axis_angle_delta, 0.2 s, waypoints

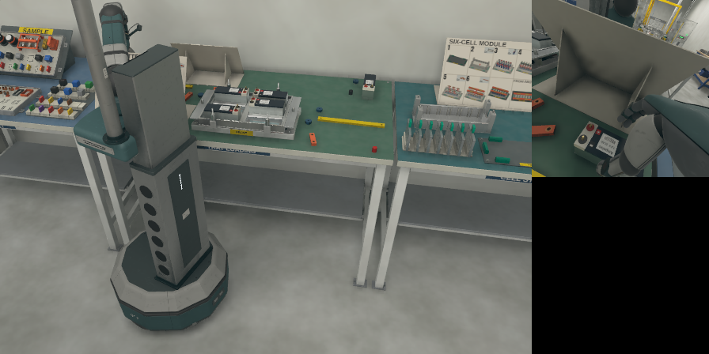R 396 -411 964, -31 -19 -93, -24 96 -11, 70, tips 15 4 124, 21 89 125, 4 89 125. Base. Camera -1164 1079 1947, 39 -68 -63, -87 -49 -1

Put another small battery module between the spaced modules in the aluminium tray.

position: 1.0 0.4 -0.5; rotation: 0.66 -0.06 0.74 9.4; gripper: 7.1; thumb: 0.0 0.0 0.0; index: 0.0 0.0 0.0; middle: 0.0 0.0 0.0
base: 0.0 0.0 -0.1
